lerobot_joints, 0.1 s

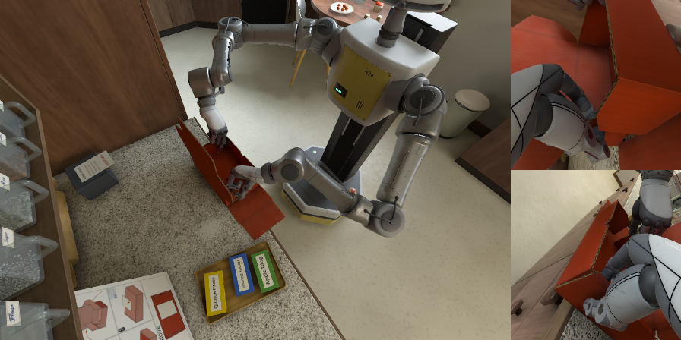R joints 69 60 -58 106 100 -54 -43, 670 -138 946, 30 6 -95, -6 100 4, 0, tips 18 45 132, 18 67 133, 7 49 65, -11 47 60. L joints 48 38 -42 113 32 -61 -9, 725 84 950, 64 9 -76, -35 92 -18, 0, tips 19 -44 122, 20 -58 123, 7 -48 68, -11 -47 61. Torso joints 637. Base. Camera 845 403 1647, -29 -44 -85, -83 55 0
{"right_j1.pos": 69.3, "right_j2.pos": 59.9, "right_j3.pos": -58.5, "right_j4.pos": 105.7, "right_j5.pos": 100.0, "right_j6.pos": -54.0, "right_j7.pos": -43.3, "right_grip.pos": 0, "right_thumb_x.pos": 17.9, "right_thumb_y.pos": 45.3, "right_thumb_z.pos": 132.2, "right_index_x.pos": 17.9, "right_index_y.pos": 67.4, "right_index_z.pos": 133.5, "right_middle_x.pos": 6.9, "right_middle_y.pos": 49.5, "right_middle_z.pos": 65.4, "right_ring_x.pos": -11.2, "right_ring_y.pos": 46.5, "right_ring_z.pos": 60.1, "left_j1.pos": 48.5, "left_j2.pos": 38.0, "left_j3.pos": -41.9, "left_j4.pos": 112.5, "left_j5.pos": 32.2, "left_j6.pos": -61.0, "left_j7.pos": -9.1, "left_grip.pos": 0, "left_thumb_x.pos": 18.6, "left_thumb_y.pos": -44.3, "left_thumb_z.pos": 122.2, "left_index_x.pos": 19.9, "left_index_y.pos": -57.5, "left_index_z.pos": 122.9, "left_middle_x.pos": 7.2, "left_middle_y.pos": -48.3, "left_middle_z.pos": 68.1, "left_ring_x.pos": -10.9, "left_ring_y.pos": -46.9, "left_ring_z.pos": 60.6, "t1.pos": 637.0, "forward.pos": 0.0, "left.pos": 0.0, "turn_left.pos": 0.0}

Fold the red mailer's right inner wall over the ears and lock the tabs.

{"right_j1.pos": 68.9, "right_j2.pos": 59.3, "right_j3.pos": -59.7, "right_j4.pos": 104.9, "right_j5.pos": 99.2, "right_j6.pos": -53.9, "right_j7.pos": -43.7, "right_grip.pos": 0, "right_thumb_x.pos": 16.9, "right_thumb_y.pos": 47.7, "right_thumb_z.pos": 132.1, "right_index_x.pos": 16.9, "right_index_y.pos": 69.4, "right_index_z.pos": 134.5, "right_middle_x.pos": 6.9, "right_middle_y.pos": 48.3, "right_middle_z.pos": 67.1, "right_ring_x.pos": -11.2, "right_ring_y.pos": 46.3, "right_ring_z.pos": 59.8, "left_j1.pos": 48.7, "left_j2.pos": 37.9, "left_j3.pos": -41.9, "left_j4.pos": 111.9, "left_j5.pos": 32.5, "left_j6.pos": -60.8, "left_j7.pos": -9.2, "left_grip.pos": 0, "left_thumb_x.pos": 23.7, "left_thumb_y.pos": -69.5, "left_thumb_z.pos": 109.0, "left_index_x.pos": 24.7, "left_index_y.pos": -34.8, "left_index_z.pos": 106.0, "left_middle_x.pos": 7.2, "left_middle_y.pos": -48.3, "left_middle_z.pos": 68.1, "left_ring_x.pos": -10.8, "left_ring_y.pos": -46.8, "left_ring_z.pos": 60.7, "t1.pos": 634.2, "forward.pos": 0.0, "left.pos": -0.1, "turn_left.pos": 0.0}
